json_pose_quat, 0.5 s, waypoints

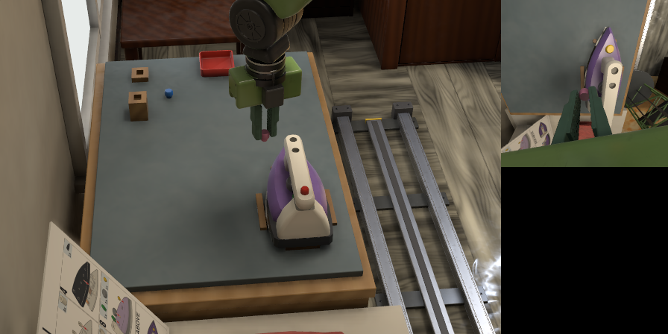R 673 19 164, 0 1 -100, -59 -81 -1, 16. Base. Camera 70 962 1054, 42 -63 -65, -83 -55 0
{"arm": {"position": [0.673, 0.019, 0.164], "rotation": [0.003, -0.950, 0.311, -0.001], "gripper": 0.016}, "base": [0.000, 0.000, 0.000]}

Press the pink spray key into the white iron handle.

{"arm": {"position": [0.629, -0.013, 0.149], "rotation": [0.001, -0.952, 0.307, 0.003], "gripper": 0.009}}
